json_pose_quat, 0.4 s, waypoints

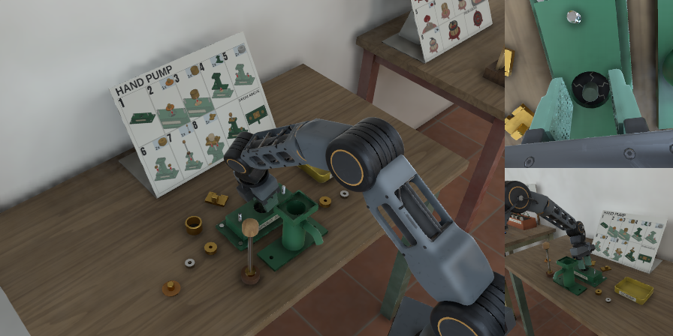R 556 -223 67, -11 -29 -95, -93 36 0, 38. Camera 161 577 1009, 34 -64 -69, -88 -47 0
{"arm": {"position": [0.556, -0.223, 0.067], "rotation": [0.129, 0.557, -0.815, 0.088], "gripper": 0.038}}

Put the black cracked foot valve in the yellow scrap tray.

{"arm": {"position": [0.554, -0.228, 0.060], "rotation": [0.128, 0.558, -0.815, 0.088]}}
